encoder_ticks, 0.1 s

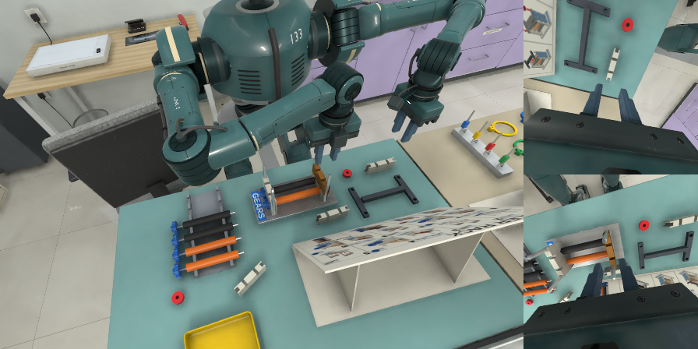R joints 91 4 -82 104 -87 99 -76, 328 60 161, 0 -1 -100, 6 100 -1, 30. L joints 120 76 -114 133 -81 89 -35, 320 287 152, 1 0 -100, -100 3 -1, 30. Torso joints 385. Base. Camera 690 -193 661, -59 14 -80, 32 95 -7
3080,2099,1119,3234,1057,3170,1180,30,3416,2910,755,3566,1125,3062,1646,30,385,0,0,2048

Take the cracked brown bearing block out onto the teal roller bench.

3065,2102,1104,3245,1036,3155,1188,30,3416,2910,755,3566,1126,3062,1646,30,385,0,0,2048
